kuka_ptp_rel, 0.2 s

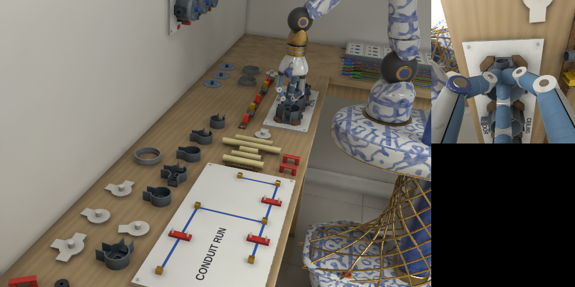R joints -14 7 9 125 3 47 54, 375 144 92, -1 6 -100, 83 -55 -4, 0, tips 0 -7 146, 7 2 145, -7 5 146. Torso joints 490. Base. Camera 255 1476 655, 22 -84 -49, -96 -28 5

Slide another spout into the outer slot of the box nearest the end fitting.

PTP_REL {A1 0.45, A2 0.01, A3 -0.12, A4 0.19, A5 0.98, A6 -0.38, A7 -0.69}
